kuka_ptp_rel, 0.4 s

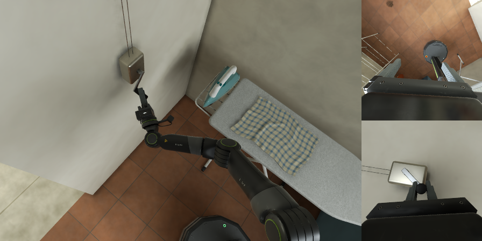R joints 5 48 65 -56 -65 5, 430 -797 1138, 18 -97 13, -18 -16 -97, 22. L joints 0 144 138 -47 53 -147, 311 317 1332, 0 0 -100, 0 -100 0, 110. Torso joints 919. Camera 426 -313 2032, -15 -36 -92, -99 12 12

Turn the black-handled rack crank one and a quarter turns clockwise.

R: PTP_REL {A1 0.36, A2 4.06, A3 10.16, A4 7.58, A5 -5.54, A6 -9.97}
R: GRIP(15.2)
L: PTP_REL {A1 0.46, A2 0.25, A3 0.54, A4 0.13, A5 -0.20, A6 0.26}
